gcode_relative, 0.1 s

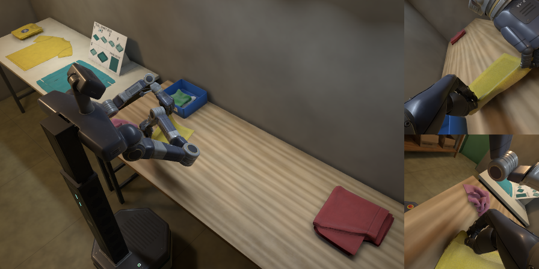R 349 59 891, 1 -5 -100, -14 99 -6, 2, tips 15 35 125, 21 53 126, 4 52 126, -13 47 122, -28 49 109. L 542 94 920, 1 -5 -100, -8 100 -5, 0, tips 15 -40 125, 21 -53 126, 4 -51 125, -13 -47 122, -28 -49 109. Base. Camera -460 -1228 2305, 50 52 -69, 68 -73 -6

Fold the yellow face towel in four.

T1 G91 G1 X0.8 Y-2.8 Z-0.4 A0.0 B0.0 C0.0 S0.0
T2 G91 G1 X2.0 Y-4.5 Z-0.8
